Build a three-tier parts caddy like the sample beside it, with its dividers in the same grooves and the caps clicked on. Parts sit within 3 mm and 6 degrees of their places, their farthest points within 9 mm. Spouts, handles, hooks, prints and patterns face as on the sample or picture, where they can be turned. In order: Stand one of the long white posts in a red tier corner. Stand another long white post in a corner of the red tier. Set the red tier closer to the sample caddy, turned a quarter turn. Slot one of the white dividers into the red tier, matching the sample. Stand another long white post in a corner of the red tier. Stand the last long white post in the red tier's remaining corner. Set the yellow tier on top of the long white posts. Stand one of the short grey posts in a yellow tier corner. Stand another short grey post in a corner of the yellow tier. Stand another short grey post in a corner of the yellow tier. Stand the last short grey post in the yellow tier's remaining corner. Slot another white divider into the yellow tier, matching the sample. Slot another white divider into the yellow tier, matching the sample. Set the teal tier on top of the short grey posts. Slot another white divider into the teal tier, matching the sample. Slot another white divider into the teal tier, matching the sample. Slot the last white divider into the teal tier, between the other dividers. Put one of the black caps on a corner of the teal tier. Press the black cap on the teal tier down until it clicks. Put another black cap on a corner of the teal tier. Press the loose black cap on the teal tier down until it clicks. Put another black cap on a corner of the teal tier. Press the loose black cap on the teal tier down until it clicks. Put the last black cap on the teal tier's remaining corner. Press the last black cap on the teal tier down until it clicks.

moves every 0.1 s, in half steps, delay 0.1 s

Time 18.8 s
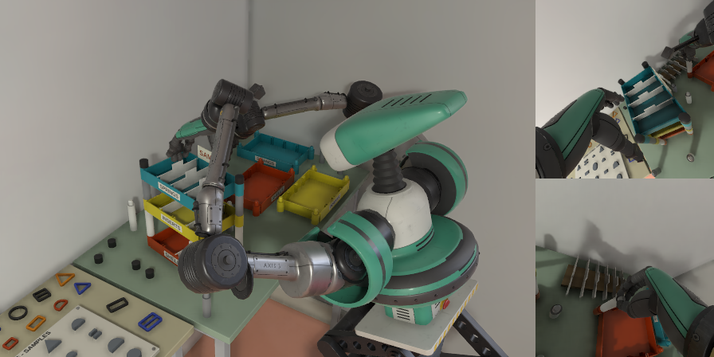C532 R478711602496600505440493580003t516539625i524558625m506556626r490543556l478542551e574666613 L472664519501600500579499439096t515512623i521394624m504394625r487393622l472396602e486663435

R502524499
R500530500499500498500
R500534500
R500536500
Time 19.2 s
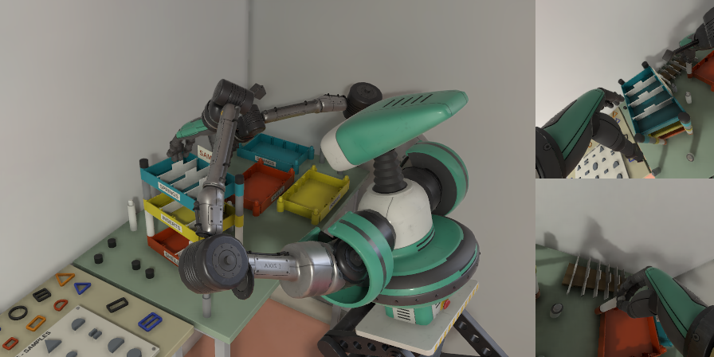C532 R478713602495600505440493580003t516539625i524558625m506555625r490543556l478542551e574667613 L472664519501600500579499439096t515512623i521394624m504394625r487393622l472396602e486663434

R500536500
hold
hold
R500526503
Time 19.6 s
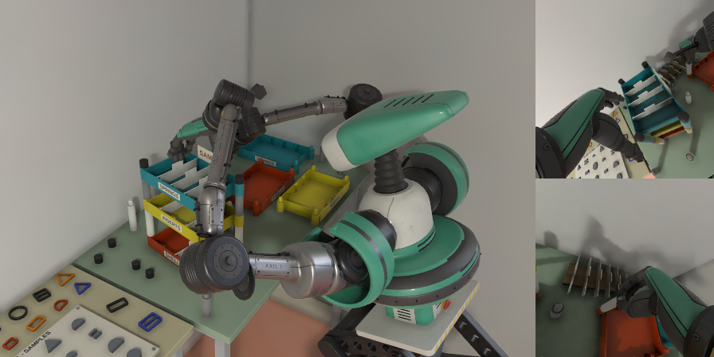C532 R478714602494600506440492580002t516539625i524558625m505555624r490543556l478542551e574668614 L473664519501600500579499439096t515512623i521394624m504394625r487393622l472396602e486663434

R500516503
R500510503
R500506500
R500504500
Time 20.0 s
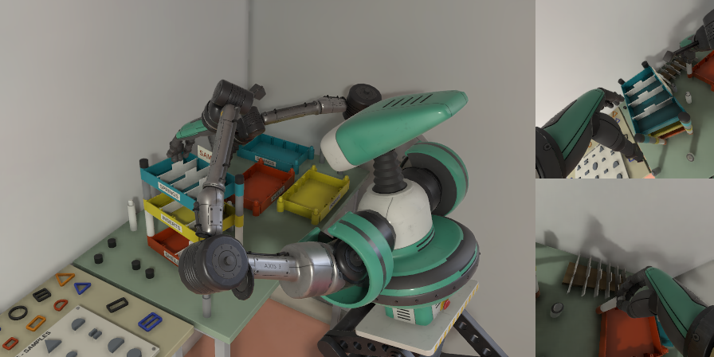C532 R478714602496600505440493580002t517539625i524558625m505555625r490543556l478542551e574668613 L472664519501600500579499439096t515512623i521394624m504394625r487393622l472396602e486663435

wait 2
R500504500t500507498i499497499m500497499
R500502500t501500500i500499500m500499500
R500500500t500499500i500501500m500501500
R499496498t500499500i500502500m500502500
R499484498t499498500i500502500m500503500e502486496
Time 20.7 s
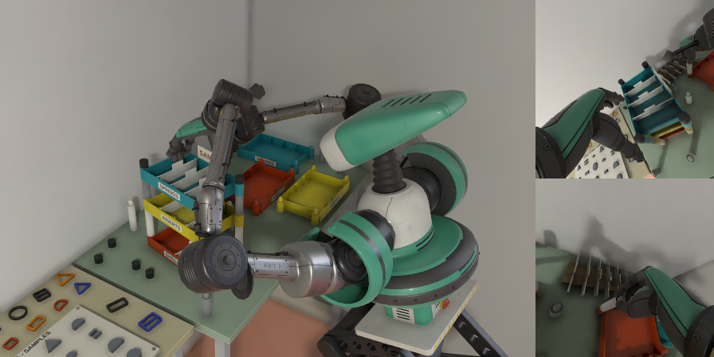C532 R478714603496600505440494580006t517537625i524560625m505557625r490543556l478542551e574668613 L472664519501600500579499439096t515512623i521394624m504394625r487393622l472396602e486663435

R500468497500498500500t499498500i500503500m500503500
R503458488500488500500t499491499i500508500m500509500r500499504l501498502
R507458472501478502500t499488499i500511500m500511500l501497503
R509470456501470502500i500507500m501508500r500498507l500498505
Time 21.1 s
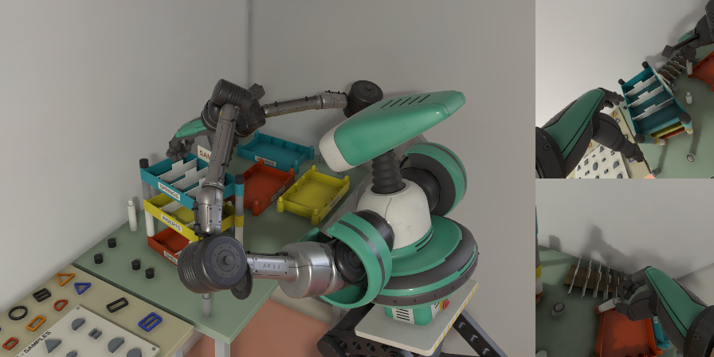C532 R478708601496600505436494576017t516532625i524566625m505563625r490542558l479540552e575666613 L472664519501600500579499439096t515512623i521394624m504394625r487393622l472396602e486663435

R510484444500466500500i499502500
R511496439500464500500i499498500r500501503l500500502
R513504437500462500500r500500502l501500502e514500509
R514508436501462502500i500499500r500500502
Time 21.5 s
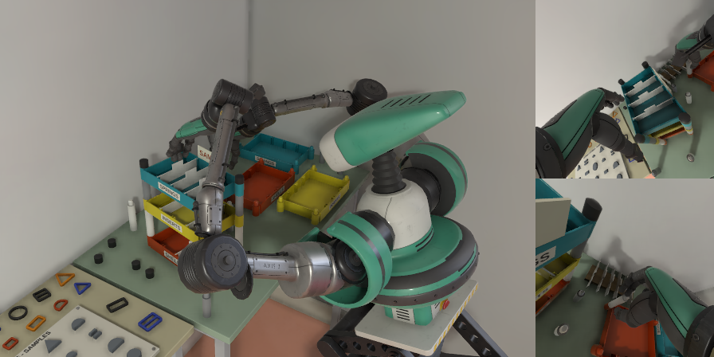C532 R480705588494600504418493556030t515524624i523569625m506569625r490542564l478539557e578665615 L472664519501600500579499439096t515512623i521394624m504394625r487393622l472396602e486663435

R513510437501462502500
R513520437500462500500l500500502
R511520442498464501500r500499501
R510530447498464501500
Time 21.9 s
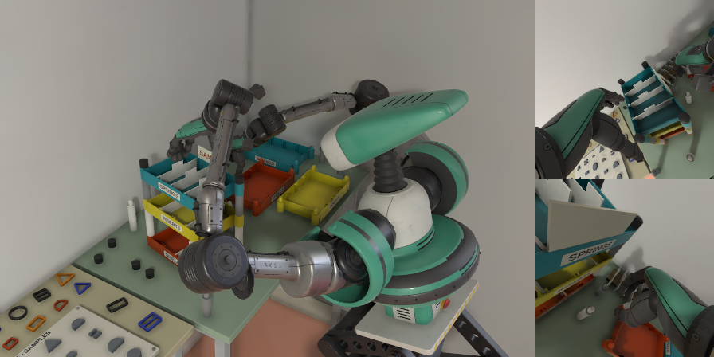C532 R483707577492600503407492535030t515524624i524569625m506569625r490541565l479539559e579666616 L472664519501600500579499439096t515512623i521394624m504394625r487393622l472396602e486663434

R510536454500464500500
R507540470500474500500e499518506
R503538485500484500500e502514506
R499524496
